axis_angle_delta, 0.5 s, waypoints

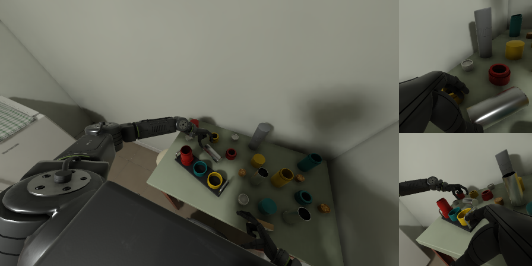R 198 -88 102, -17 92 -34, 98 18 0, 81, tips 13 -11 103, 20 89 104, 5 90 105, -8 34 55, -18 33 50. L 518 155 63, -21 -41 -89, -88 47 0, 54, tips 13 -6 104, 20 -73 105, 5 -73 105, -8 -34 55, -18 -33 50. Base. Head 23 52. Camera 121 30 678, 57 24 -78, 39 -92 0

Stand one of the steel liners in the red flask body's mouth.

right position: 0.0 0.0 0.0; rotation: 0.93 0.35 0.10 0.1; thumb: 0.0 0.0 0.0; index: 0.0 0.0 0.0; middle: 0.0 0.0 0.0; little: 0.0 0.0 0.0
left position: -0.7 -1.1 -2.1; rotation: -0.45 0.37 0.81 0.6; gripper: 5.4; thumb: 0.0 0.0 0.0; index: 0.0 -0.1 0.0; middle: 0.0 0.0 0.0; ring: 0.0 0.0 0.0; little: 0.0 0.0 0.0
base: 0.0 0.0 0.0
